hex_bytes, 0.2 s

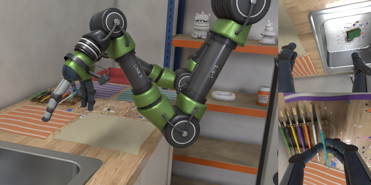R -242 363 1313, -28 95 12, 94 30 -19, 3, tips 0 -11 145, 12 9 147, -12 10 147. L -164 267 772, -24 97 7, -50 -6 -86, 126, tips 0 75 145, 12 -74 147, -12 -74 147. Base. Camera 1330, 1 27 96, 100 -5 0

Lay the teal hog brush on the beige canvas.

6B58A7738800800800FFF800800800800800800800800800800800800800800800000800800800800800800800800800800800800
